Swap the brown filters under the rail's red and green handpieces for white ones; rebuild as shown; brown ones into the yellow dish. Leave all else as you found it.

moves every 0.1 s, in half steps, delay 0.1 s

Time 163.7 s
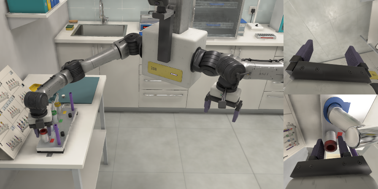C532 R389698482500600500594500533041e410657560 L572641444500600500416500555094e647611473

R500498500500392500500e496486502
R500498500500392500500
R500498500500390500500
R500502500500390500500
R500500500500390500500
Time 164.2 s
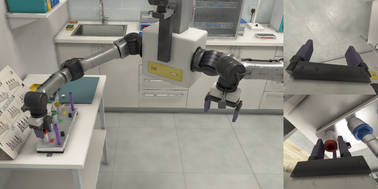C532 R389697482500600500525500597041e409655561 L572641444500600500416500555094e647611473

R500500500500392500500e496488499
R500500500500392500500
R499500502500390500500
R500500500500390500500
R500500500500392500500
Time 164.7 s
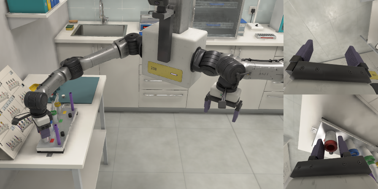C532 R388697482500600500433500574041e409653561 L572641444500600500416500555094e647611473

R500500500500392500500e497488497
R500500500500392500500
R500498500500390500500
R500500500500390500500
R500500500500390500500
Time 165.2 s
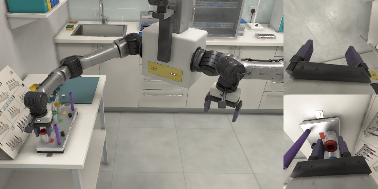C532 R389697482500600500401500485041e408651561 L572641444500600500416500555094e647611473

R500500500500390500500
R500500500500390500500e498490499
R500500500500392500500
R500500500499392502500
R500500500499390502500
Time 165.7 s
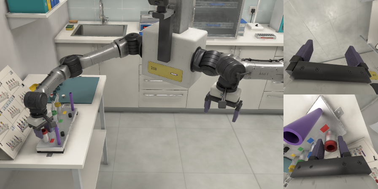C532 R388697482500600500458500409041e408649561 L572641444500600500416500555094e647611473

R500500500500390500500
R500500500500390500500e498492499
R500500500500398500500
R500500500500436500500
R500500500500476500500
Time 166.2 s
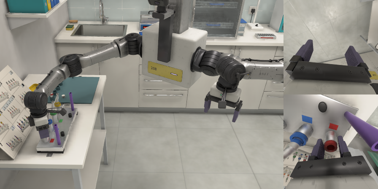C532 R388697482500600500549500413041e408648561 L572641444500600500416500555094e647611473

hold
R500500500500500500460
hold
hold
hold
hold
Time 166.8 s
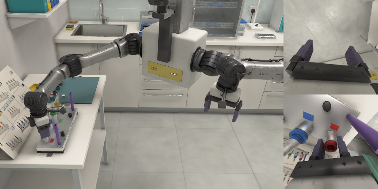C532 R389697482500600500553500415035e408648561 L572641444500600500416500555094e647611473

hold
R500500500500508500500
R500500500500544500500
R500500500500584500500
R500500500500604500500e500500500
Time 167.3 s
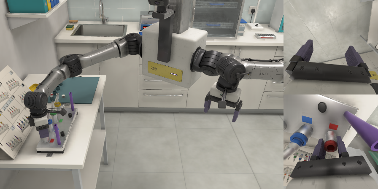C532 R389697482500600500534500406034e408649561 L572641444500600500416500555094e647611473

R500500500500608500500
R500500500500610500500
R500500500500610500500
R500500500500610500500
R500500500500608500500e500502500
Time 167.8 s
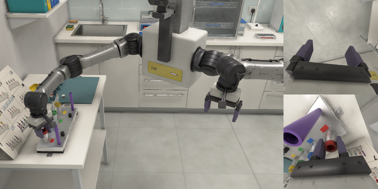C532 R389697482500600500441500419034e408650561 L572641444500600500416500555094e647611473

R500500500500608500500
R500500500500610500500
R500500500500610500500
R500500500500610500500e500502500
R500500500500610500500
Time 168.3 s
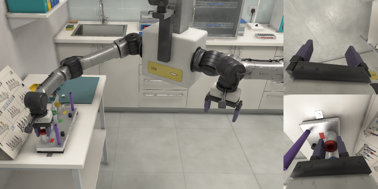C532 R388698482500600500400500505034e408652561 L572641444500600500416500555094e647611473

R500500500500610500500
R500500500500608500500
R500500500500608500500e501504498
R500500500500610500500
R500500500500610500500
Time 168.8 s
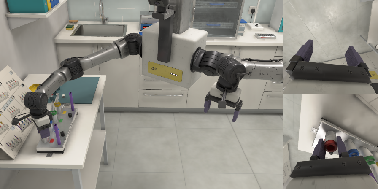C532 R388698482500600500449500586034e409653561 L572641444500600500416500555094e647611473

R500500500500610500500
R500500500500608500500e502504501
R500500500500608500500
R500500500500610500500
R500500500500610500500
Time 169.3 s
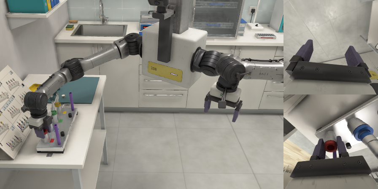C532 R388698482500600500544500590034e409654561 L572641444500600500416500555094e647611473

R500500500500610500500e503506500
R500500500500608500500
R500500500500602500500
R500500500500566500500
hold
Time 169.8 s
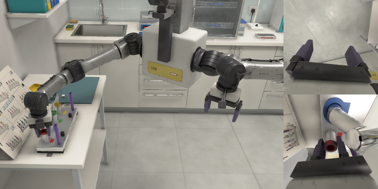C532 R388698482500600500598500517034e410657560 L572641444500600500416500555094e647611473

R500500500500504500500
hold
hold
R500500500500500500510
R500500500500500500507
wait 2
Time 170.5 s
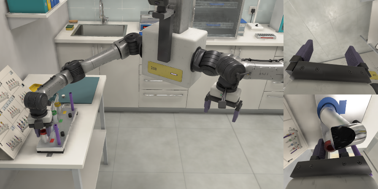C532 R388698482500600500599500513036e410657560 L572641444500600500416500555094e647611473

hold
hold
R500500500500492500500
R500500500500456500500
R500500500500416500500e495488503
R500500500500396500500
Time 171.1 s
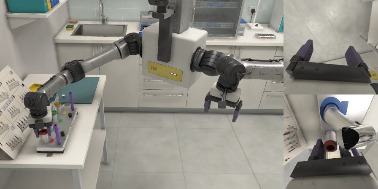C532 R389698482500600500597500525041e410657560 L572641444500600500416500555094e647611473

R500498500500392500500
R501498498500390500500
R501500498500390500500
R500500500500390500500e496488502
R499500502500392500500
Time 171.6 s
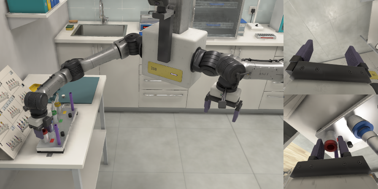C532 R389698481500600500534500594041e409655560 L572641444500600500416500555094e647611473

R499500502500392500500
R500500500500392500500
R500500500500390500500
R500500500500390500500e497488497
R500500500500390500500
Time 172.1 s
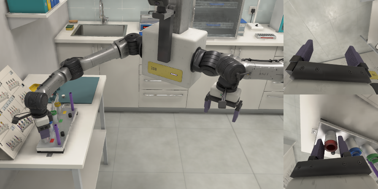C532 R389698482500600500440500580041e409653561 L572641444500600500416500555094e647611473

R498500499500390500500
R500500500500392500500
R500500500500392500500
R500500500502390501500
R500500500502390501500e498488499
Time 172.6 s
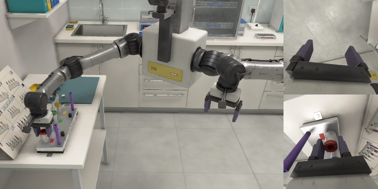C532 R388698482500600499400500494041e408651561 L572641444500600500416500555094e647611473

R500498500500392500500
R500500500500392500500
R500500500500390500500
R501500498500390500500
R500500500500390500500
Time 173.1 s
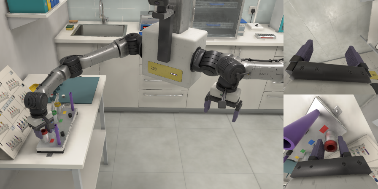C532 R389698482500600500450500413041e408650561 L572641444500600500416500555094e647611473

R500500500500392500500e498492499
R500500500500392500500
R500498500500398500500
R500502500500434500500
R500500500500474500500
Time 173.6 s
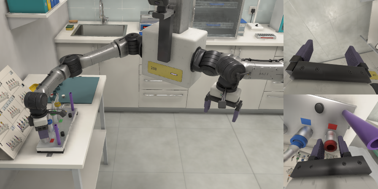C532 R389698481500600500543500410041e408649561 L572641444500600500416500555094e647611473

R500500500
R500500500500500500460
hold
hold
hold
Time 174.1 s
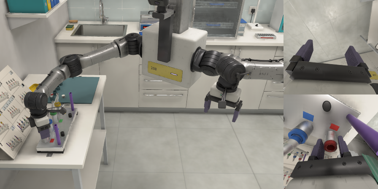C532 R389698481500600500554500416039e408649561 L572641444500600500416500555094e647611473

hold
hold
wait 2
R500500500500544500500
R500500500500588500500e500500503
R500500500500610500500
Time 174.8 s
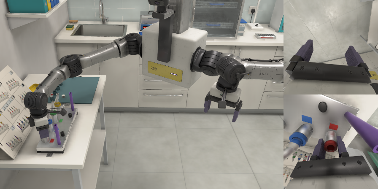C532 R388698482500600500535500406034e408649561 L572641444500600500416500555094e647611473

R500500500500610500500
R500500500500610500500
R500500500500610500500e500502500
R500500500500610500500
R500500500500610500500
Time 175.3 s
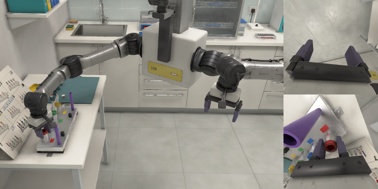C532 R388698482500600500441500420034e408650561 L572641444500600500416500555094e647611473

R500500500500610500500
R500500500500608500500e500500500
R500500500500610500500
R500500500500610500500
R500500500500610500500
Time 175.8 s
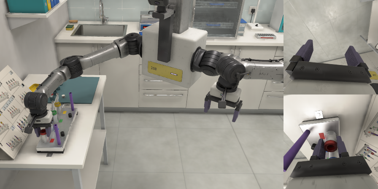C532 R388698482500600500400500506034e408651561 L572641444500600500416500555094e647611473

R500500500500610500500
R500500500500610500500e500502500
R500500500500610500500
R500500500500610500500
R500500500500604500500
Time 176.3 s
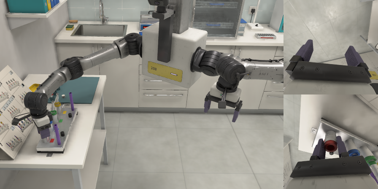C532 R388698482500600500450500587034e409653561 L572641444500600500416500555094e647611473

R500500500500580500500
R500500500500554500500
R500500500500494500500
hold
hold
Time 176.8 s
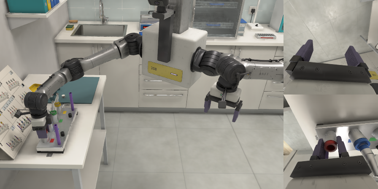C532 R388698482500600500488500599034e409654561 L572641444500600500416500555094e647611473

hold
hold
R500500500500542500500
R500500500500590500500
R500500500500614500500e501504498
R500500500500608500516
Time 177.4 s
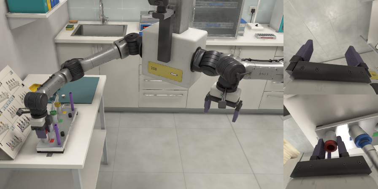C532 R389698482500600500517500599034e409655561 L572641444500600500416500555094e647611473

R500500500500572500500
R500500500500530500500
R500500500
hold
hold
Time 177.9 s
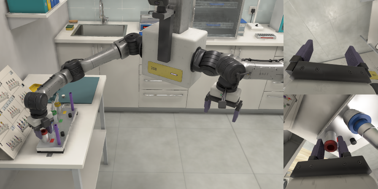C532 R388698482500600500563500578045e410656560 L572641444500600500416500555094e647611473

hold
hold
R500478500
R500454500500500500485
R498424499
R497408503
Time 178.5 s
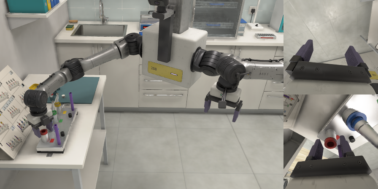C532 R389694482500600500563500578050e409654560 L572641444500600500416500555094e647611473

R496402517
R493412538
R486442568500498500500e465476565
R481470590e461492589
R477494605e460490607
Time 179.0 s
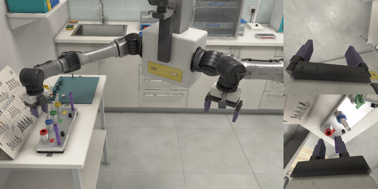C532 R387672489500600499563501578035e404645567 L572641444500600500416500555094e647611473

R478504606e467494607
R477508608e476502606
R477510608e483504607
R477510608501498498500e488498604
R478510606
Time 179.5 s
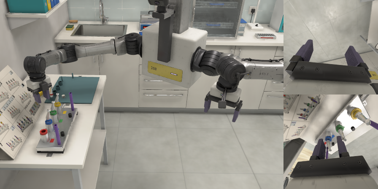C532 R381672516499600499562501578035e396645595 L572641444500600500416500555094e647611473

R478506606
R478506606
R477508605
R477508605
R478506606
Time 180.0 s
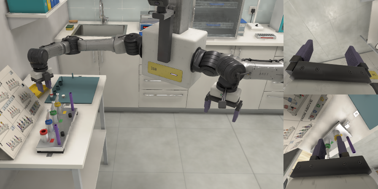C532 R375674544500600500562500579035e397643621 L572641444500600500416500555094e647611473

R478508606500498500500
R478512606
R478520600
R483538581
R488554560
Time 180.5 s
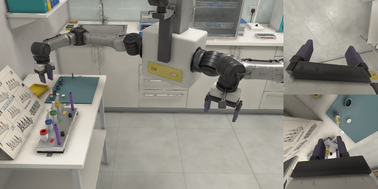C532 R369677572500600500561501579035e404637645 L572641444500600500416500555094e647611473

R494554533
R497540513
R499520502
hold
hold
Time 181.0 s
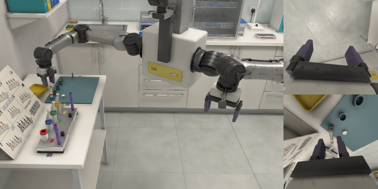C532 R367687580500600500561500579035e407635651 L572641444500600500416500555094e647611473

R500500500
R500504500
R502520501
R503542500
R503560500
R500568500
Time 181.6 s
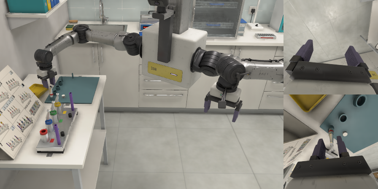C532 R367692580500600500561500579035e407636651 L572641444500600500416500555094e647611473

R500556500
R500538500500498500500
R500518500
R500506500500500500500
hold
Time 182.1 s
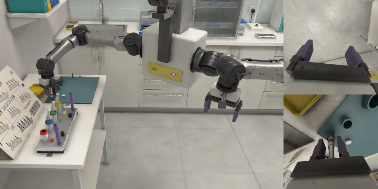C532 R367704580500600500560500580035e406638649 L572641444500600500416500555094e647611473

R500498500500500500465
hold
hold
hold
hold
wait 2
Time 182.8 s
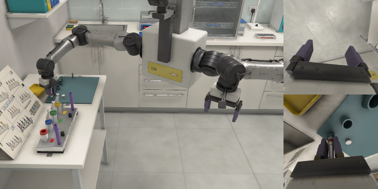C532 R367704580500600500560500580017e406638649 L572641444500600500416500555094e647611473

hold
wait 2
R500476500
R500450500
R499418502500494500500
R498398499500490500500
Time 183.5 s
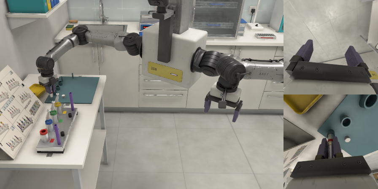C532 R367699580500600500560500580016e406637650 L572641444500600500416500555094e647611473

R500386490500486500500
R503390477501484498500
R511404452501484498500
R516422426500484500500
R520448403500484500500e465518420
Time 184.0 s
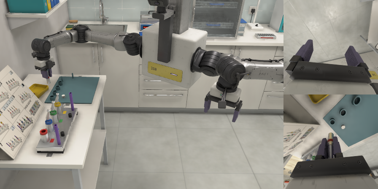C532 R368672575500600500550500586016e405636648 L572641444500600500416500555094e647611473

R521470391500484500500
R524486385500484500500
R525496386500484500500
R525498386500484500500
R524498385500484500500e488502395
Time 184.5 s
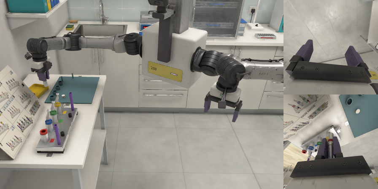C532 R374664548500600500537500593016e397641623 L572641444500600500416500555094e647611473

R524496385500484500500e494490397
R522494387499484502500e499484399
R524496385499484502500e505478399
R524498385499484502500
R522496387498484499500
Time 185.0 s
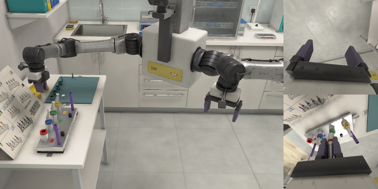C532 R381663518500600501523499597016e396639595 L572641444500600500416500555094e647611473

R524500388498484499500
R523516390499484502500
R522536397499484502500
R517562421500484500500
R512576448500486500500
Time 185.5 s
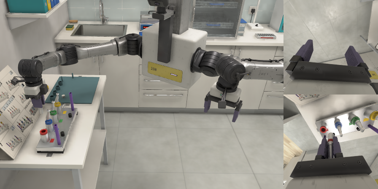C532 R387666489500600500509500600016e404638567 L572641444500600500416500555094e647611473

R504570473499490502500
R500550490e504516495
R498524499
R499508502
hold
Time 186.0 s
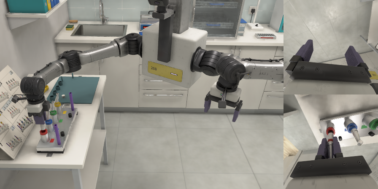C532 R389680482500600500502500600016e407643561 L572641444500600500416500555094e647611473

hold
R498514499
R498530499
R500542500
R499540502
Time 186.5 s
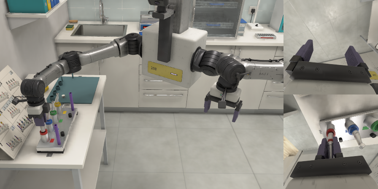C532 R388683481500600500502500600016e407645561 L572641444500600500416500555094e647611473

R499532502
R500520500
R500510500
R500504500
hold
